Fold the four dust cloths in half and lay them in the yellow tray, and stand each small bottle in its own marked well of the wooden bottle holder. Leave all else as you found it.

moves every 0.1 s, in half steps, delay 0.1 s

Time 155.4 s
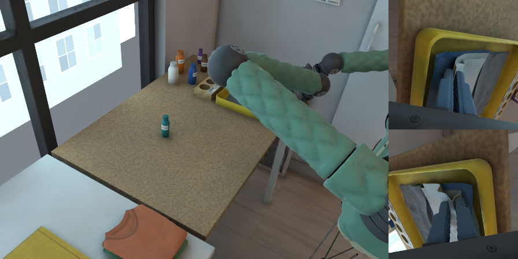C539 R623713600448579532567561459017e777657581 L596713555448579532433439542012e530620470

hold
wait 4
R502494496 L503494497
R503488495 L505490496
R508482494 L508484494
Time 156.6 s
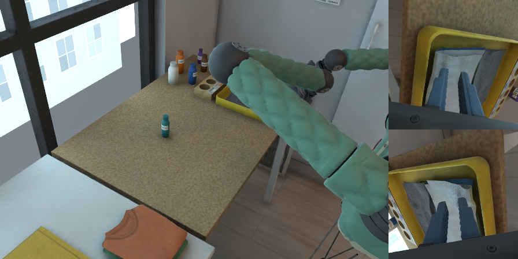C539 R625708598449580531568560458017e779657579 L598708554449580532432440542016e531617469

R506464495490500482500 L508466494490500482500
R503466495489500481500 L505466493489500481500
R505466493488500479500 L505464493488500479500
R506464495488500479500 L506464495488498479500
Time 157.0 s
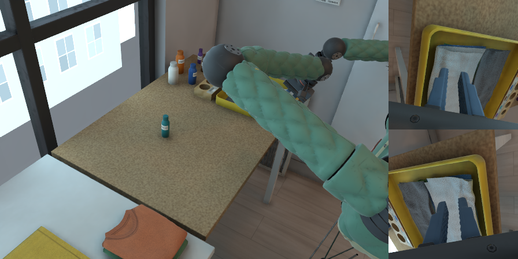C539 R626701598460588525575547454017e775656583 L599701553460588525425453546016e527618465

R506462495488500479500 L506464495488500479500
R506468495489500481500 L506468495489500483500
R503472495490498485500 L505472496490500485500
R503478495494500489500 L505480496493500488500
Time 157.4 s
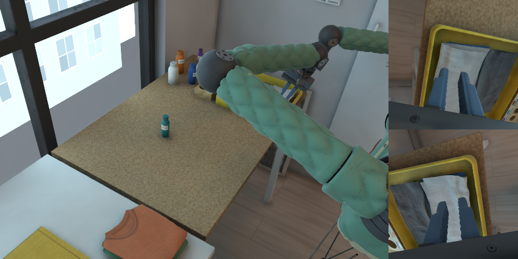C539 R628694597474595516581531451017e768655589 L601694552473595516419469549016e522620461

R502486496496500493500 L502486496496500493500
R502492496
hold
R502496499
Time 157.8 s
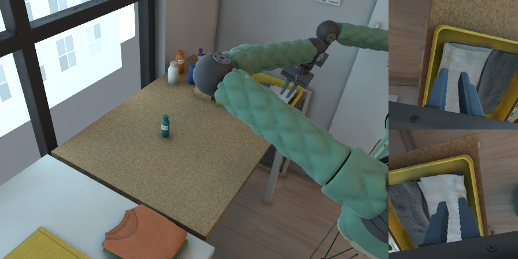C539 R628692597478597513583526450017e765655591 L601692552478597514418474550016e521622460

hold
R500496497500500500539
R495496494 L496496493
R488496492 L493496488
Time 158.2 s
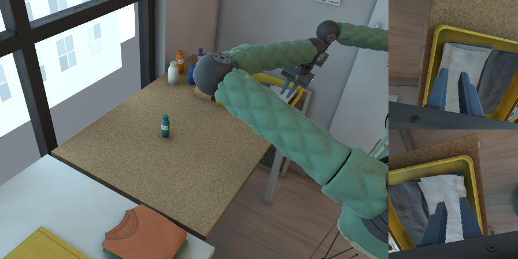C539 R628692597478597513583526450031e765655591 L601692552478597514418474550016e521622460

R477496485 L485496479e490500488
R468496480499500498500 L477496472499500498500e482502478
R456496472 L468496462e473508468
R446496467499500498500 L462496451497500497500e467508457
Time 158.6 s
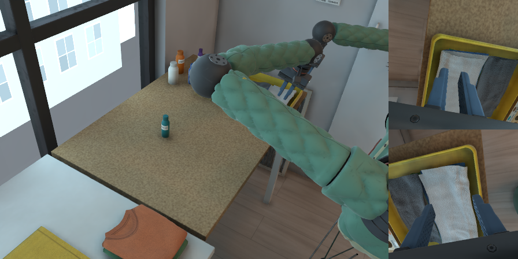C539 R622692594478597513583525450056e760654594 L597692547478597513417475550016e518621456

R438496463499500496500 L457494445
R433496460 L454494442499500496500
R430496459497500497500 L453494440
R430496459e407490535 L450494440497498497500
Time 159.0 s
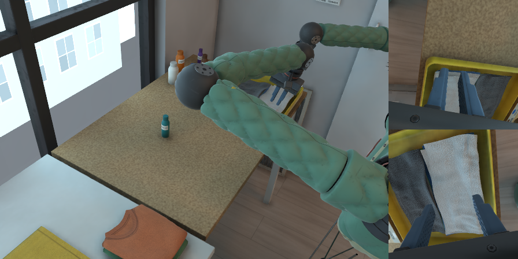C539 R608692586481597512583523450056e743653603 L587691536481597512417478551016e509622443

R431496458497500497500e406488534 L451492442
R431494458e405488530 L454494442497500497500
R431496458497500497500e400492526 L452494439
R433496460e406492521 L453494440497500497500
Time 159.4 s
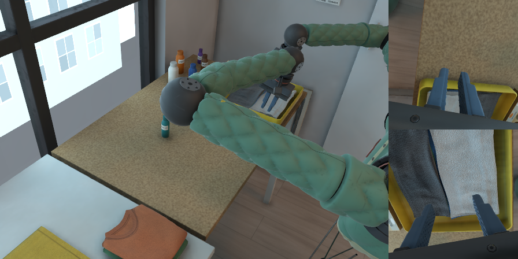C539 R592692577483598510584520449056e723650611 L576691523483598511416480551016e501623427

R433496460499500498500e402494516 L454494442497500497500
R430494459497500497500e401492515 L453494440497500497500
R429496458e398492512 L450494440497500497500e479510424
R430496459500500497500 L452494439497500497500e481510424
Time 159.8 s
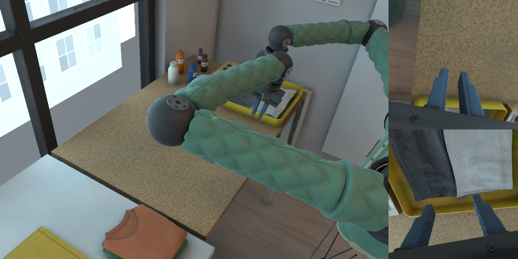C539 R577691569485599508584517449056e702648615 L565690510486599509416483551016e495624410

R433496460499500496500 L453492440497500497500e483512423
R433496460497500497500 L454494442497500497500e486516423
R433496460 L454494442e488512419
R433496460499500498500 L451494442497500497500
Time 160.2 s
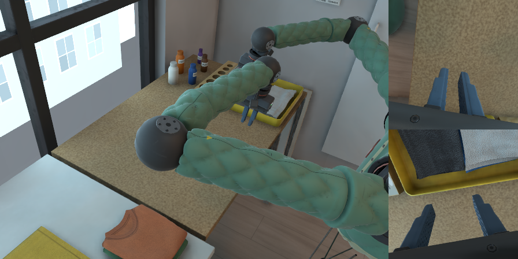C539 R561691560488599507585514449056e681646615 L554689498488599508415486551016e491626392

R433494460497500497500 L453494440
R431496458497500497500 L453496440497500497500
R431496458e405494480 L451494442497500497500
R433496460499500498500 L451494442497500497500
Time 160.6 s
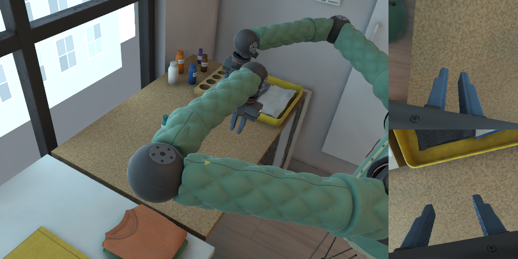C539 R546691552491599506585511448056e662645613 L544689485490599506415489552016e490628373

R430494459497500497500 L453494440e505514418
R430496459 L453494440497498497500e507516421
R433496460499500498500 L453494440e510516424
R433496460499500498500 L454494442497500497500e511516423
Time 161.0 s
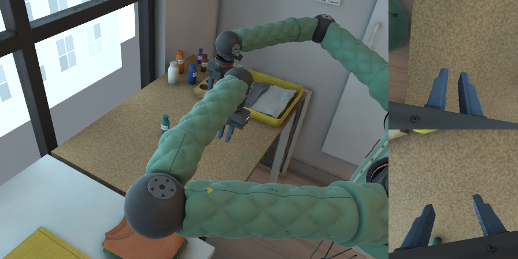C539 R531691543493600504585509448056e644643608 L533688472493600505415492551016e492631355

R431496461497500497500 L453494443e514518429
R431496461 L451494442497500497500e516518432
R431496461499500498500 L453494440497500497500
R434496461499500498500 L454494442497500497500
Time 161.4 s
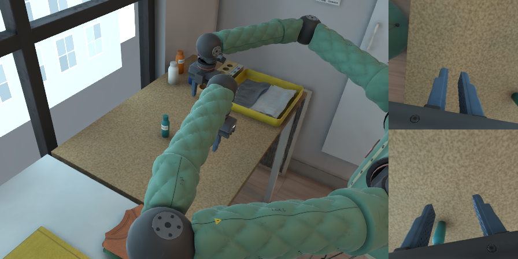C539 R515690534495600503585506448056e626642601 L522687459495600503415494552016e495633337

R434496461499500498500 L454494445
R434498464497500497500e422500450 L454494445499500498500
R432498462 L453492443497500497500
R434496461499500498500 L454492445497500497500e522512451
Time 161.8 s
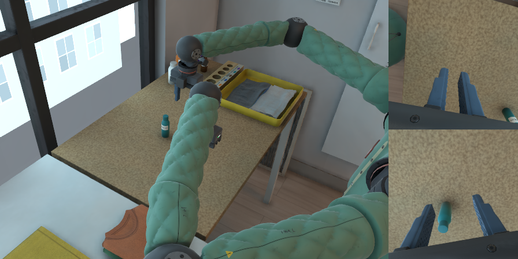C539 R499691526498600501585502448056e611642592 L511687446498600502415497552016e501637322

R437500464499500498500 L455494446497500497500e523506455
R444506471499500498500 L458492449
R462528479 L464490457
R480550488 L469490463
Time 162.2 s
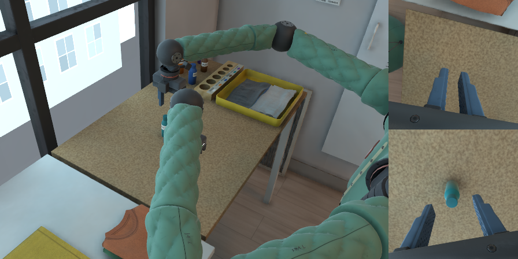C539 R485693518500600500585500448056e596643580 L500685434500600501415499552016e507639308

R493562495 L474490472
R499560498e487534490 L479488478
R503552500 L485490482
R503540500 L487492485
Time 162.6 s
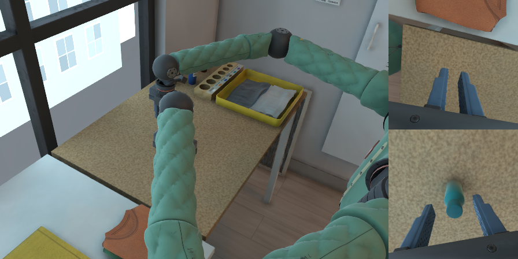C539 R484706517500600500585500448056e595649580 L495684429500600501415499552016e510641304

R503522500 L492494491
R503514500 L496494495
R503506500
hold
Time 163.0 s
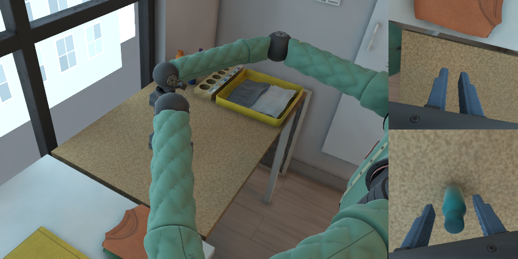C539 R484711517500600500585500448056e595652580 L493683426500600501415499552016e511641302

L504496502499500498500
hold
L503498500
hold
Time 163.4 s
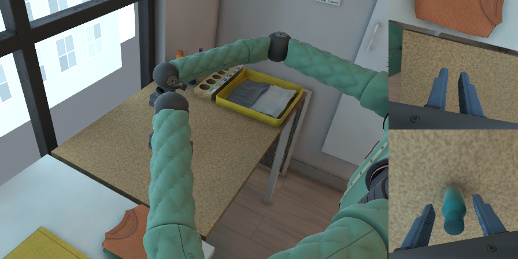C539 R484712517500600500585500448056e595653580 L493683427500600500415500552016e511641302

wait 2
R504496502 L503496503
R504496505 L504496505
hold
L504496502
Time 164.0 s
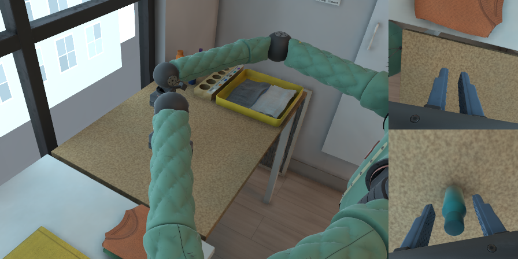C539 R484711518500600500585500448056e595653580 L493683427500600500415500552016e511641303

hold
hold
R504498499499500498496
R506500498
R504500499
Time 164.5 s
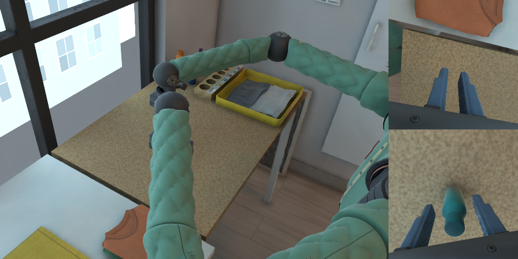C539 R484712518500600500585500448055e595653580 L493683427500600500415500552016e511641303

R503498500500500500496
hold
R503496500500500500496
hold
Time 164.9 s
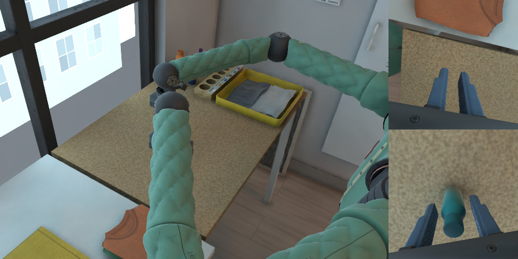C539 R484712517501600500585499448043e595653580 L493683427500600500415500552016e511641303

R503496500500500500496
hold
R503498500500500500496
hold
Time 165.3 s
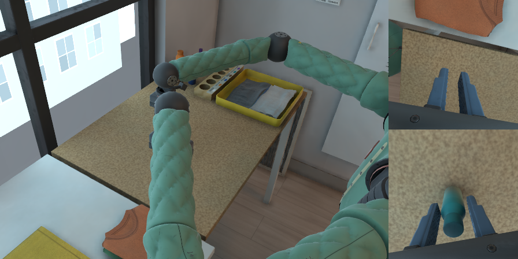C539 R484712517501600500585499448035e595653580 L493683427500600500415500552016e511641303

R503498500500500500496
hold
R501496502498500501496
hold
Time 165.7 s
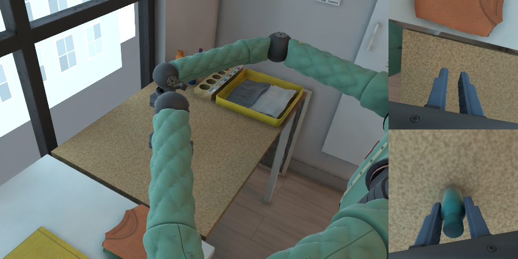C539 R484712517501600500585499448031e595653580 L493683427500600500415500552016e511641303

R503496500
R502490499
R503484500501500502496
R503474500
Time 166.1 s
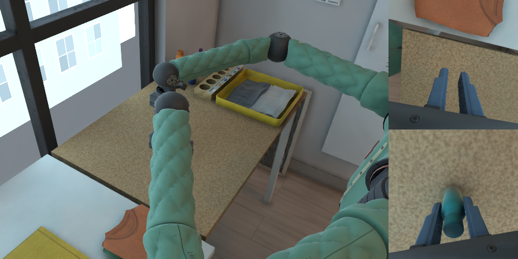C539 R484711517500600499585499448030e595653580 L493683427500600500415500552016e511641303

R503464500
R504452502e490482491
R505446506e495476494
R513450518
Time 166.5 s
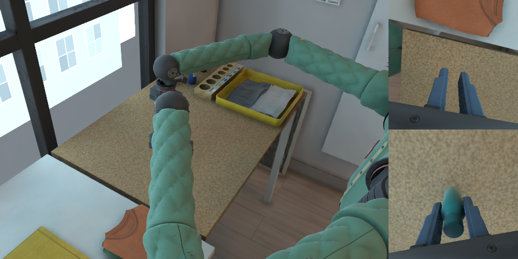C539 R484703518500600500585500448030e595649580 L493683427500600500415500552016e511641303

R520464533
R528478549
R536490559
R538496565e538502531
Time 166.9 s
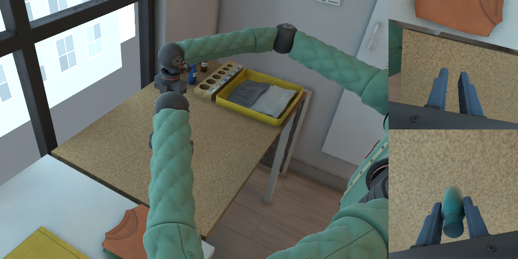C539 R489697526500600500585500448030e600646584 L493683427500600500415500552016e510641303

R537496563
R535496562
R538496565
R537496563
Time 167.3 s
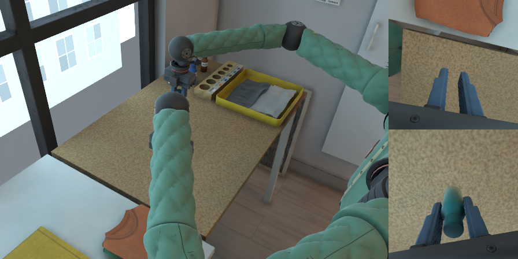C539 R497697540500600500585500448030e611646592 L493683427500600500415500552016e511641303

R538496565e538502523
R537498563
R536496566
R537496563
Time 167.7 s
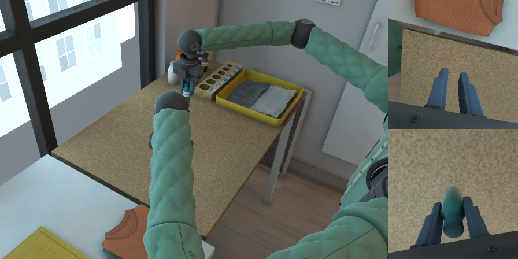C539 R504697554500600500585500448030e622646599 L493683427500600500415500552016e511641303

R538496565
R538498565e538502518
R537498563
R538494565
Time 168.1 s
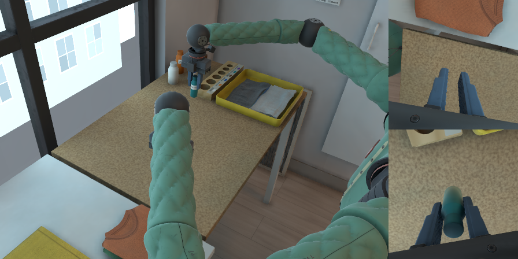C539 R512697568500600500585500448030e632646604 L493683427500600500415500552016e511641303

R538496565
R536496566
R536498566e533504512
R537498563
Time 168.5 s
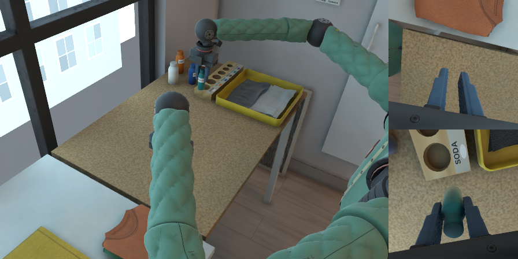C539 R520696583500600500585500448030e643647608 L493683427500600500415500552016e511641302

R537496563
R537496563
R538496565
R537498563e529504507
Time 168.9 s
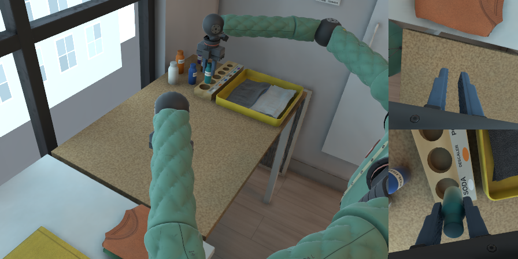C539 R527696597500600500585500448030e652648611 L493683427500600500415500552016e511641302

R537498563e525498505
R537496563 Le493500511
R537494563501500502500
R537496563
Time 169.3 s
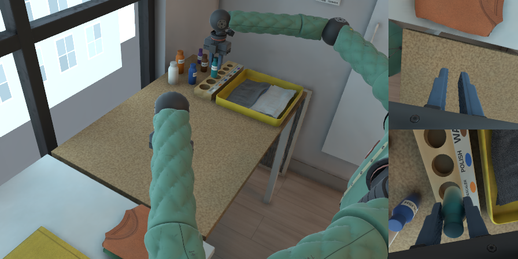C539 R535696611500600500585500448030e661647613 L493683427500600500415500552016e511641302

R537500563
R535496564
R535496562
R537496563
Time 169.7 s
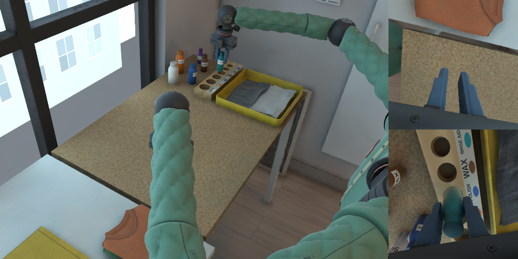C539 R543696625499600500585501448030e669648615 L493683427500600500415500552016e511641302

R535496562e511502501
R529502551e506500501
R524508542
R517516527
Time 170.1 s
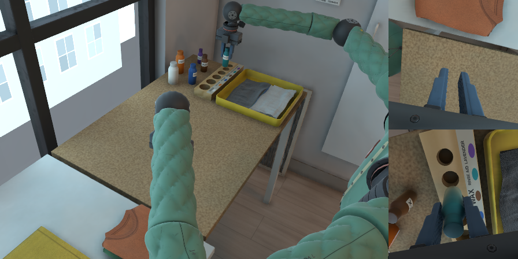C539 R550697638499600500585501448030e675649615 L493683427500600500415500552016e511641302

R510520512
R504514505
R503508500
R502502499
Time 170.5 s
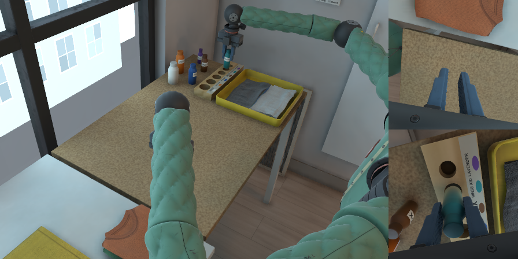C539 R551701641499600500585501448030e676650615 L493683427500600500415500552016e511641302

hold
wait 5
R500496497
R499496496
hold
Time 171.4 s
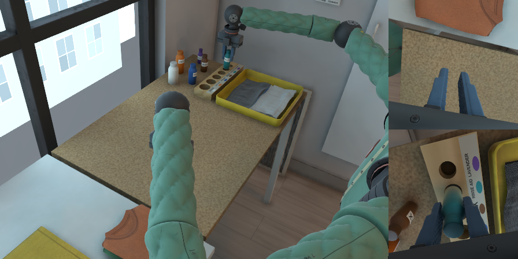C539 R551702641499600500585501448030e676651615 L493683427500600500415500552016e511641302

hold
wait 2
R504498499499500498500
R504500499
R502502499
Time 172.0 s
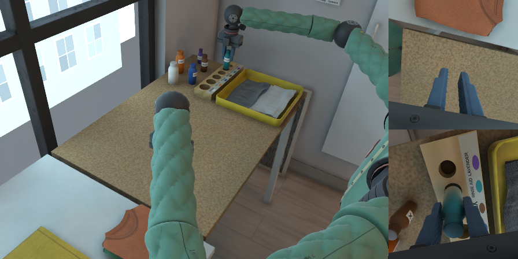C539 R551702641500600500585500448030e676651615 L493683427500600500415500552016e511641302

R502502499
R502502499
R502502499
R502502499
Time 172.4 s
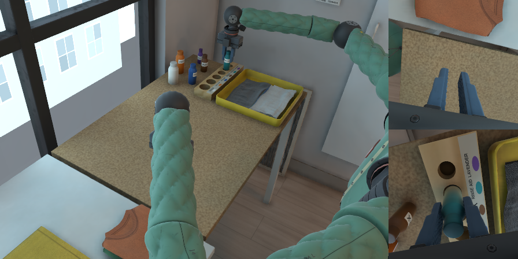C539 R551703641500600499585500448030e676651615 L493683427500600500415500552016e511641302

R502504499
R502504499
R502506499
R502508499
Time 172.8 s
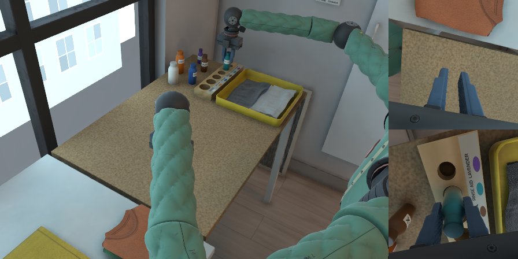C539 R551704641500600499585500448030e676652615 L493683427500600500415500552016e511641302

R502508499502500499500
R502508499
R500508497
R502508499
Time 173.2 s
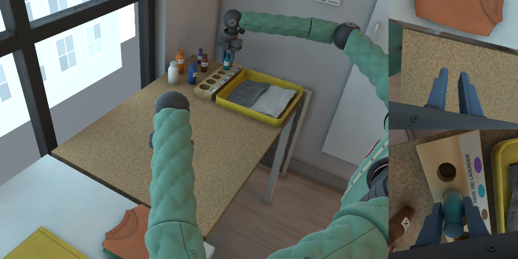C539 R551707641501600500585500448030e676653615 L493683427500600500415500552016e511641302

R502506499
R502504499
R500502497
R500500497
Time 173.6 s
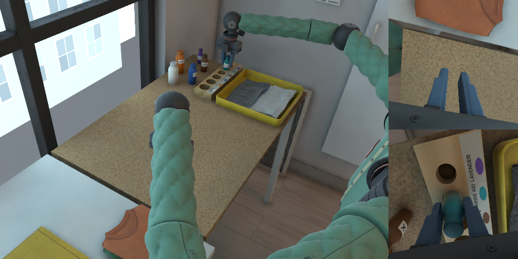C539 R551709641501600500585499448030e676654615 L493683427500600500415500552016e511641302

R502498499
R502498499
hold
hold
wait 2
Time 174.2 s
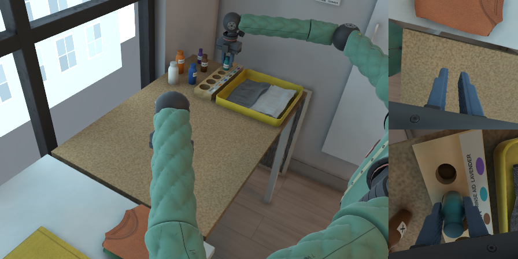C539 R551710641501600500585499448030e676654615 L493683427500600500415500552016e511641302

R502498499
hold
R502496499
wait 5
R502496499500500500523
hold
hold
hold
hold
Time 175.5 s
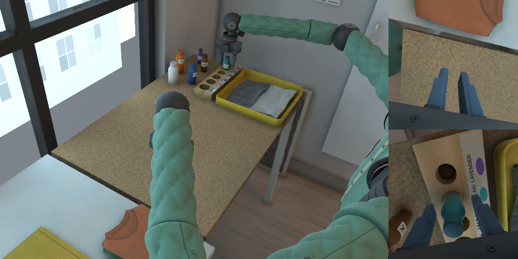C539 R551710641501600500585499448053e676654615 L493683427500600500415500552016e511641302

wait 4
R502492499
R502486499
R502474499
R503464497
R503458497
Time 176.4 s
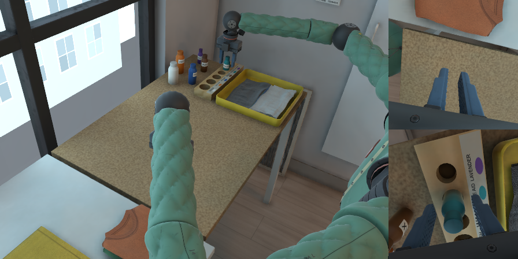C539 R551708641501600500585499448053e676653615 L493683427500600500415500552016e511641302

R502458499
R502460499
R502460499
R502468499
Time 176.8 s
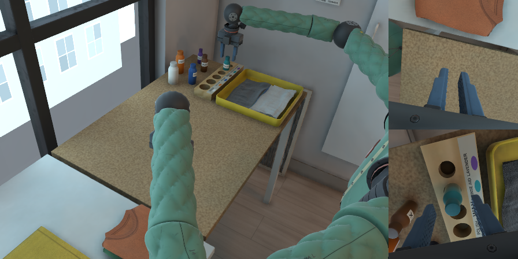C539 R551699641501600500585499448053e676651615 L493683427500600500415500552016e511641302

R502476499
R502486499
hold
hold
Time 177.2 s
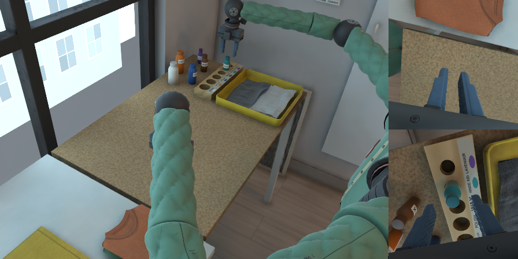C539 R551694641501600500585499448053e675649615 L493683427500600500415500552016e511641302

R498496501
R495492504
R491486508
R485482513e465488495
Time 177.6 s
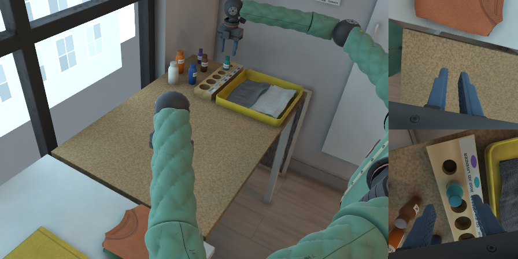C539 R550694642501600500585499448053e674649615 L493683427500600500415500552016e511641302

R475482520
R469484528
R463490533
R459496539501500502500
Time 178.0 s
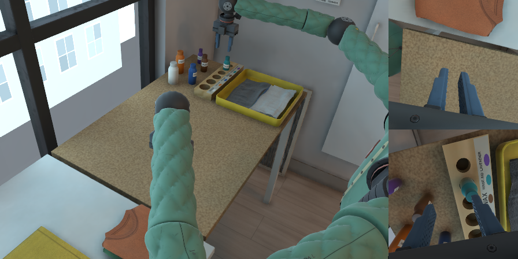C539 R544691647501600500585499448053e668647614 L493683427500600500415500552016e511641303

R457498539
R458496537
R457494539
R458496540e414494475
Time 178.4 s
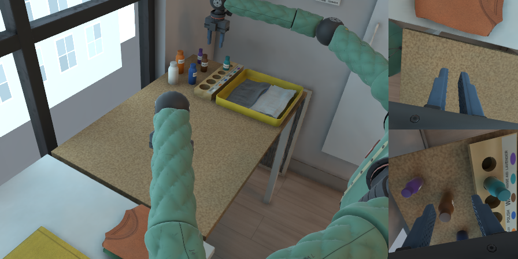C539 R534691656500600500585500448053e655647612 L493683427500600500415500552016e511641302

R457496539501500502500
R457494539
R461500538
R466506534
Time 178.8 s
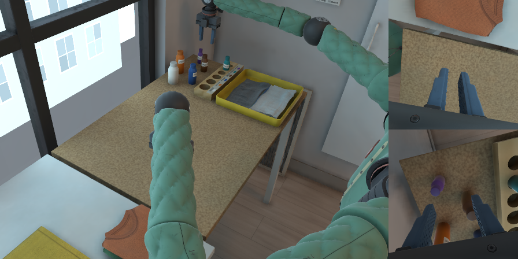C539 R525691665500600499585500448053e639645607 L493683427500600500415500552016e511641302

R475522523
R488538510
R498550504
R504556502
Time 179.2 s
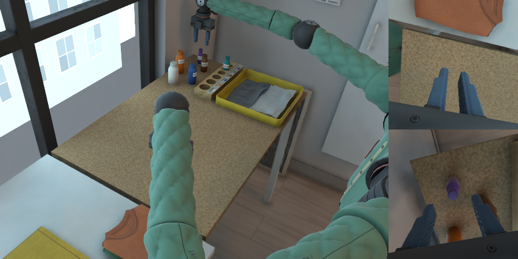C539 R519697669500600500585500448053e628648602 L493683427500600500415500552016e511641302

R503552500e476528486
R502548499
R502538499
R503530497
